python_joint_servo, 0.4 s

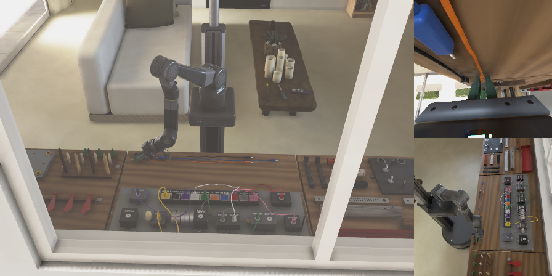R joints 35 67 107 -119 47 -6, 418 -385 15, -2 -77 -64, 100 -3 0, 11. Torso joints 524. Base. Camera 1991 12 1422, -78 -2 -63, -3 100 0
arm.servo_j([0.606, 1.173, 1.873, -2.074, 0.828, -0.108])
arm.gripper.move(0.011)
torso.move(0.524)
base.move(0.000, 0.000, 0.000)

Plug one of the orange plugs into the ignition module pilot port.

arm.servo_j([0.592, 1.128, 1.880, -1.998, 0.797, -0.158])
arm.gripper.move(0.000)
